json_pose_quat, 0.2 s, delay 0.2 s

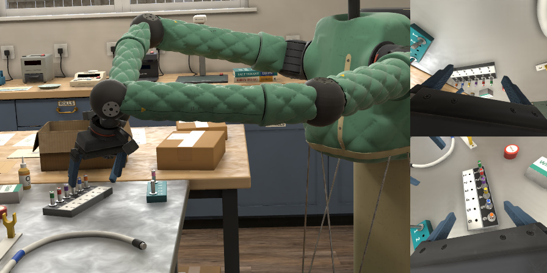R 1011 -45 54, 60 38 -71, 53 -85 -1, 110. L 1080 109 98, 2 -42 -91, 100 4 0, 110. Camera 1786 1499 511, -58 -79 -21, -80 60 -4
{"right": {"position": [1.011, -0.045, 0.054], "rotation": [0.108, -0.888, -0.254, -0.367], "gripper": 0.110}, "left": {"position": [1.080, 0.109, 0.098], "rotation": [0.156, 0.677, 0.704, -0.149], "gripper": 0.110}}

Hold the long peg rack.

{"right": {"position": [1.020, -0.039, 0.021], "rotation": [0.106, -0.887, -0.255, -0.370], "gripper": 0.102}}
